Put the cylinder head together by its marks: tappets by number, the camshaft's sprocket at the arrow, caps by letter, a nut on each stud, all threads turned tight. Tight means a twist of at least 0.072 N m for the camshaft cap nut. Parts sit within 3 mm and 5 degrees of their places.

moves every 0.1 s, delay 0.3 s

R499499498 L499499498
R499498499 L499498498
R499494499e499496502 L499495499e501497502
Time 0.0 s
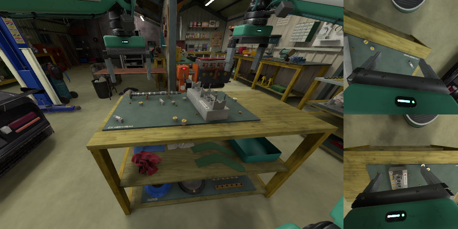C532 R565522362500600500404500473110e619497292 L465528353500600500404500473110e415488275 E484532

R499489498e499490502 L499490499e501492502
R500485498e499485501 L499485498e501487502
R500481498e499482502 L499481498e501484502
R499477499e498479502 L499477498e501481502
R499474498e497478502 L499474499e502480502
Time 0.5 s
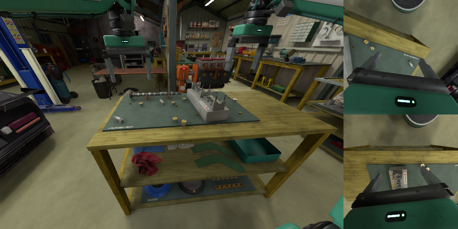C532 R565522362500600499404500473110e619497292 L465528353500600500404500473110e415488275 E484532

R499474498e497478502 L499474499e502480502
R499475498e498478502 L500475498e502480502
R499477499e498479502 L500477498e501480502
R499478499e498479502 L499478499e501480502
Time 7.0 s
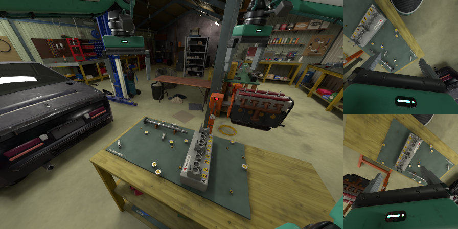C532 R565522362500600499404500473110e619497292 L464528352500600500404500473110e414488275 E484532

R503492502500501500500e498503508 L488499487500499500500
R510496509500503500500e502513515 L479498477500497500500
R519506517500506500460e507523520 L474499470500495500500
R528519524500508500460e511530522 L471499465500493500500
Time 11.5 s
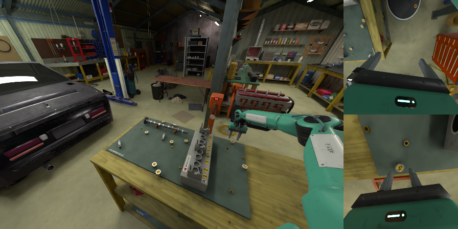C532 R617654408499600500407500537045e625563322 L407529285500600499435500424110e356507214 E484532

R500503498
R500509497
R500514496
R501517497
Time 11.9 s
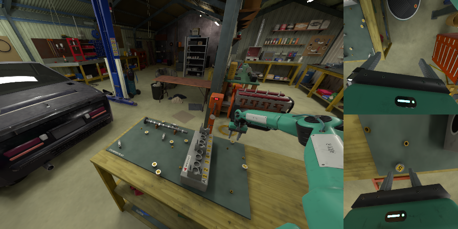C532 R617654408499600500407500537045e625563322 L407528284500600500435500424110e356507214 E484532

R501514498
R500509498
R499503498
hold
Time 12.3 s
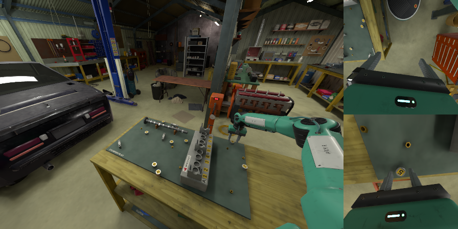C532 R617660407499600500407500537045e625566322 L407528284500600500435500424110e356507214 E484532

R500499499
R500499499500500499460
R500499499500500499460
R500498499500500500465
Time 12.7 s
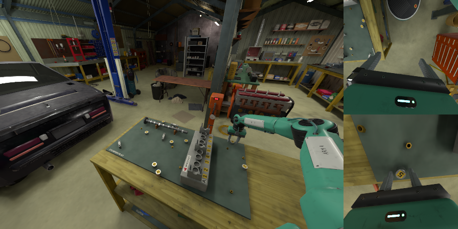C532 R617662407499600500407500537045e624567323 L407528284500600499435500424110e356507214 E484532

R500498499
hold
hold
hold
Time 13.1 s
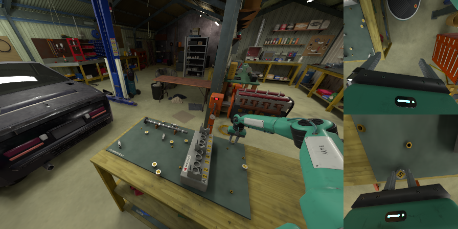C532 R617662407500600500407500537029e624567323 L407528284500600499435500424110e356507214 E484532

hold
R499492499
R499483498
R496469497
R491458495
R482453492
R474453488e508477491
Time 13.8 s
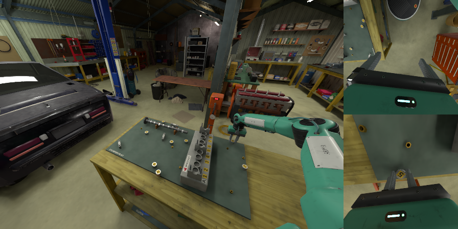C532 R617660407500600500407500537029e625566322 L407528284500600499435500424110e356507213 E484532

R465456486
R460461484
R456466483
R454470481
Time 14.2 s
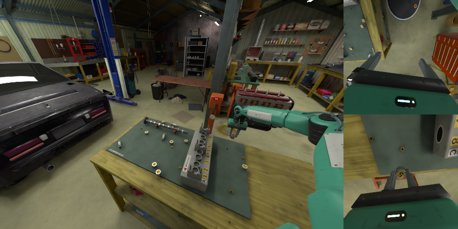C532 R612644405500600500407500537029e629558318 L407528284500600499435500424110e356507214 E484532

R451474480e495488503
R450478480e492486505
R449481480
R448485480
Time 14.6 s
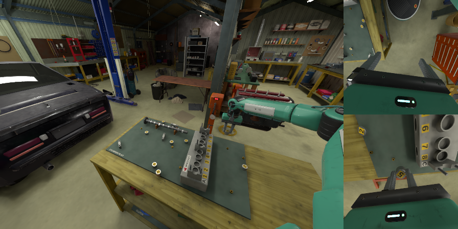C532 R593628398500600500407500537029e631552315 L407529284500600499435500424110e356507214 E484532

R448489479
R448493479
R451499480e481493515
R457506483e479494516
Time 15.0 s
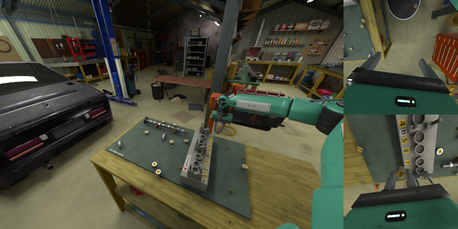C532 R572620390500600500407500537029e628546318 L407528284500600499435500424110e356507214 E484532

R471514488e483498513
R484519493e490505509
R494517497
R499511498
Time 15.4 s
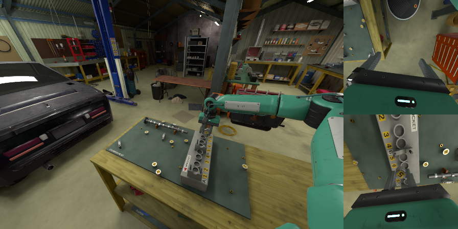C532 R552620383500600500407500537029e621544323 L407528284500600500435500424110e356507214 E484532

R501505499
R501502499
R500500499
hold
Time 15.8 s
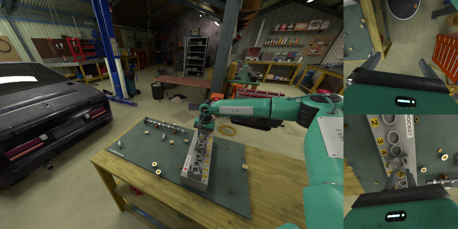C532 R548626381500600500407500537029e618546326 L407528284500600499435500424110e356507214 E484532

hold
hold
hold
hold
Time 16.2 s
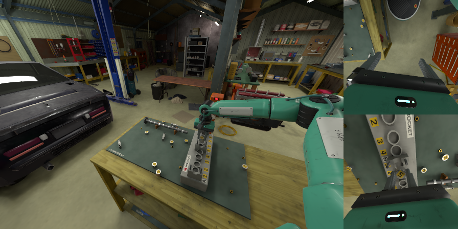C532 R548628381500600500407500537029e618546326 L407528284500600500435500424110e356507214 E484532

hold
R501499499
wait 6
R500500498
R500501498
R501502499
R501503499
R501504499
R501505498
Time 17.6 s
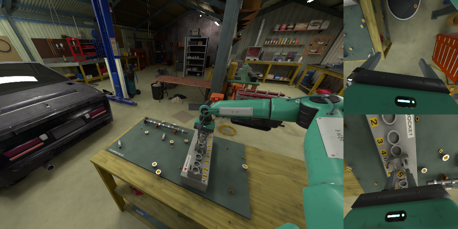C532 R548628381500600500407500537029e618546326 L407528284500600500435500424110e356507214 E484532

R501505498
R501505498
R501504499
R501505499
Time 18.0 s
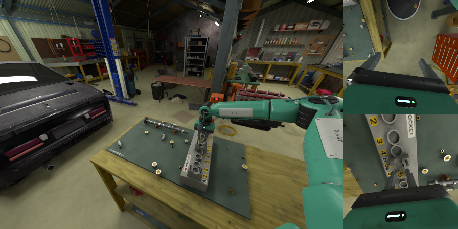C532 R548630381500600500407500537029e618547326 L407528284500600500435500424110e356507214 E484532

R501505499
R500505498
R500504498
R501504498
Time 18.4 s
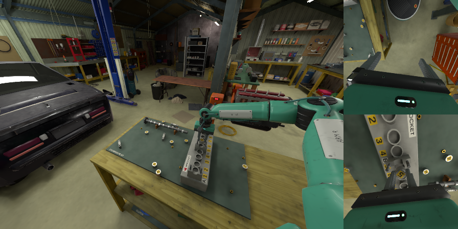C532 R548633381500600500407500537029e618548326 L407528284500600500435500424110e356507214 E484532

R501504499
R501505499
R501505499
R501505498
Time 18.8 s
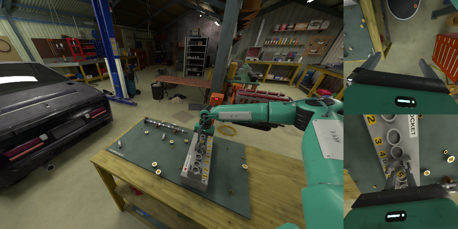C532 R549635380500600500407500537029e618549326 L407528284500600500435500424110e356507214 E484532

R501505498
R501505498
R500504499
R500504499
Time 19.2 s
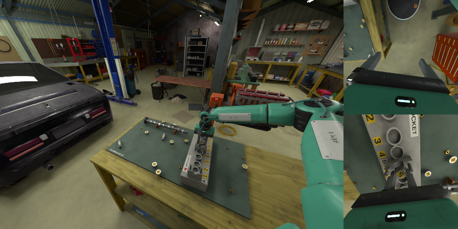C532 R549637380500600500407500537029e618550327 L407528284500600500435500424110e356507214 E484532

R500505499
R500505499
R500505499
R501504499
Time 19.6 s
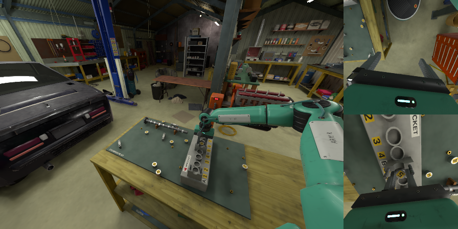C532 R549640380500600500407500537029e618551327 L407528284500600500435500424110e356507214 E484532

R501502499e497499502
Re496496502
hold
hold
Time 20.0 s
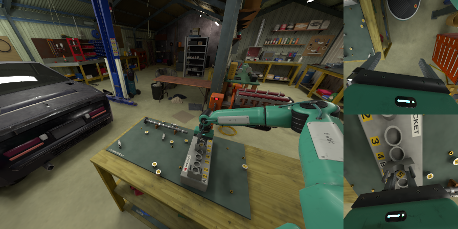C532 R549642380500600500407500537029e618552327 L407528284500600500435500424110e356507214 E484532

hold
R500499499
hold
hold
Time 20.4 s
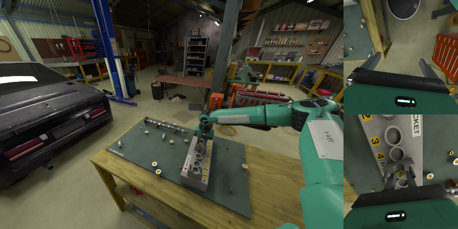C532 R549642380500600500407500537029e617551328 L407528284500600500435500424110e356507214 E484532

hold
R501499499500500500511
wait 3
R500497499
R500493499
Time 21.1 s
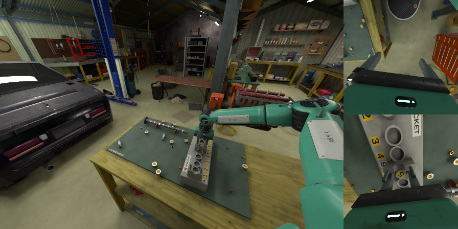C532 R549642380500600499407500537040e617551327 L407528284500600500435500424110e356507214 E484532

R499484499
R500472499
R499464499
R496462500
R489467504500500500506
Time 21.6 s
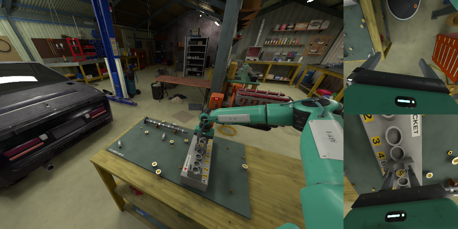C532 R549639380500600500407500537040e618550327 L407528284500600499435500424110e356507214 E484532

R477476512e477487513
R465486519
R457496523
R455506524
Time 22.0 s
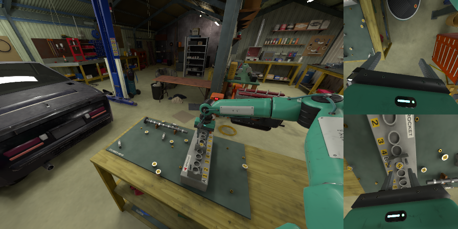C532 R547625381500600500407500537046e618545326 L407528284500600500435500424110e356507214 E484532

R456512524501500500500
R458517523
R460522522
R461527521
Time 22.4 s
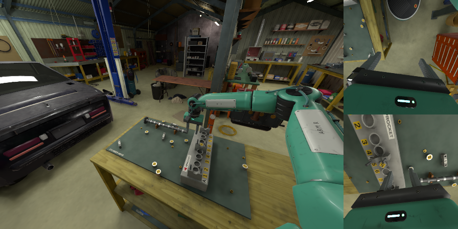C532 R533622389500600499407500537046e602543335 L407528284500600499435500424110e356507214 E484532

R463532520e450522514
R468536518
R475538515
R482539510
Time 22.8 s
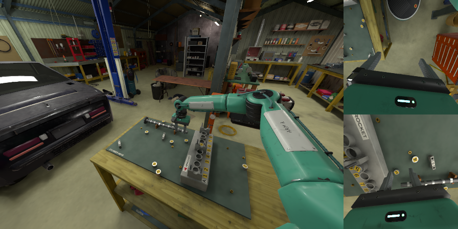C532 R514631401500600500407500537046e582550343 L407528284500600500435500424110e357507214 E484532

R491535505
R498527502
R501517501
R501509500
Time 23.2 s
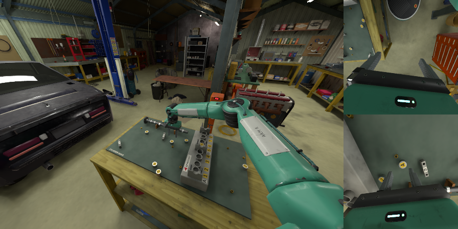C532 R502647407500600500407500537046e566560346 L407528284500600500435500424110e357507213 E484532

R501504499
R501502499
R501500499
hold
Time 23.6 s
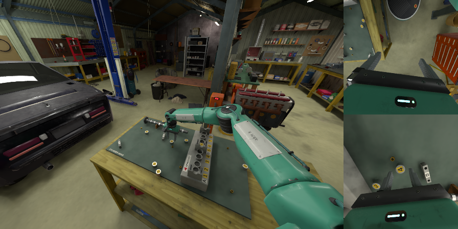C532 R501655408500600500407500537046e563566347 L407528284500600500435500424110e357507213 E484532

hold
hold
hold
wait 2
R502499499
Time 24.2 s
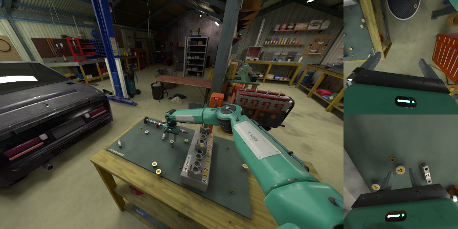C532 R501656408500600500407500537046e563566347 L407528284500600500435500424110e357507213 E484532

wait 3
R501505499
R502511498
R502513498
R501510499
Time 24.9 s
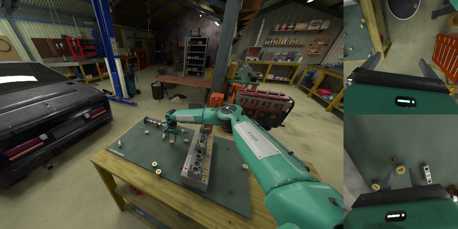C532 R501656408500600500407500537046e563566347 L407528284500600500435500424110e357507213 E484532

R501506499
hold
hold
R501499499500500500460
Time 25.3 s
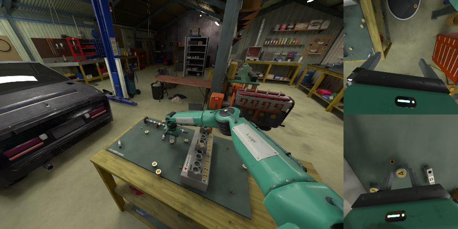C532 R501661408500600500407500537046e562569346 L407528284500600500435500424110e357507213 E484532

R501499499500500500460
R501499499500500500460
hold
hold
hold
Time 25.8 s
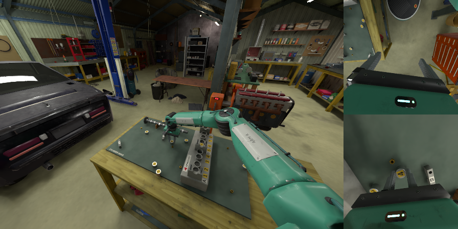C532 R502662408500600500407500537029e562570346 L407528284500600500435500424110e357507213 E484532

R501493499
R501485498
R503471496
R507461493
R513453488e523469498
R519452483e528467496
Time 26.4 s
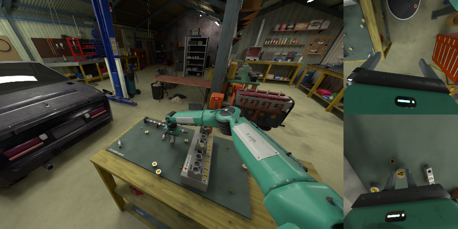C532 R502659408500600500407500537029e563568346 L407528284500600499435500424110e357507213 E484532

R523454479e533469493
R527457476e538471489
R530461473
R532463471
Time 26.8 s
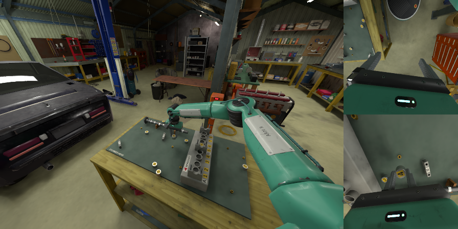C532 R505644404500600501407500537029e573556345 L407528284500600500435500424110e357507213 E484532

R534467468
R536470467
R538478466
R539486465e542493476
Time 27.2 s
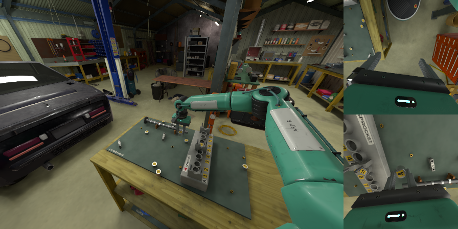C532 R517625393500600501407500537029e590544340 L407528284500600499435500424110e357507213 E484532

R539498465e539498476
R534510469
R526526477
R518536484
